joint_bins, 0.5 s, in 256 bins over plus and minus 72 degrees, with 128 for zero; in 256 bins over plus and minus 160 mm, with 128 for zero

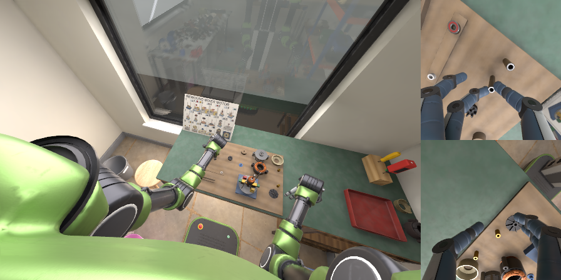R joints 20 -5 104 -17 -65 -153, 454 -387 109, -3 2 -100, -71 71 3, 58, tips 0 -21 145, 12 48 147, -12 61 146. L joints -14 14 75 -28 -63 -129, 590 138 68, -4 -2 -100, 87 50 -4, 25, tips 0 13 146, 12 -49 147, -12 -9 147. Torso joints 802. Base. Camera 103 20 947, 54 17 -82, 29 -96 0

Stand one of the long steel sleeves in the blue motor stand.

128 128 128 128 128 128 117 128 128 128 128 128 128 128 128 128 128 128 130 128 126 127 20 128 128 128 128 128 128 128 128 128 128 128 128 128
